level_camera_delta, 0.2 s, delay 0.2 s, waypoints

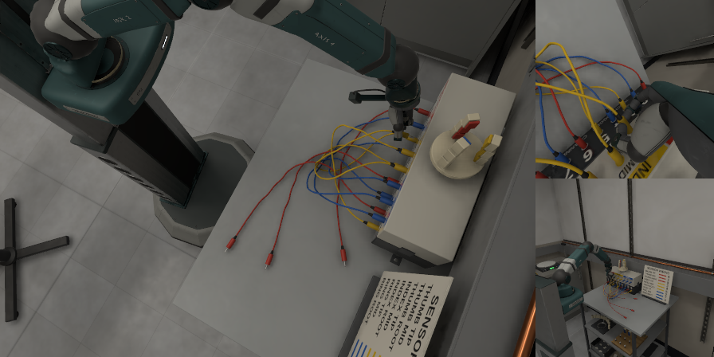R 207 815 355, 9 78 -62, 40 54 74, 2, tips 19 35 106, 20 57 107, 7 46 61. Base. Camera 945, -13 94 31, 99 13 0

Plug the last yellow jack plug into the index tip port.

R506500496500502499498t501507497i502490493m500500501 B500500500
